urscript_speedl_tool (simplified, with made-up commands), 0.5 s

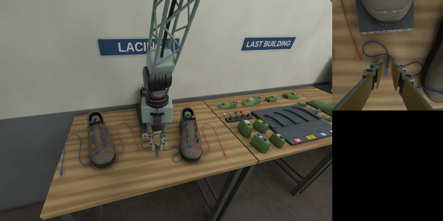R -24 542 502, 0 100 0, 100 0 6, 24. Camera 585, 2 56 83, 100 -3 0

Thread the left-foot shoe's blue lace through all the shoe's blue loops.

speedl(in_tool([0.000, 0.001, 0.037, 0.01, -0.01, 0.06]), a=5)
rq_move(255)
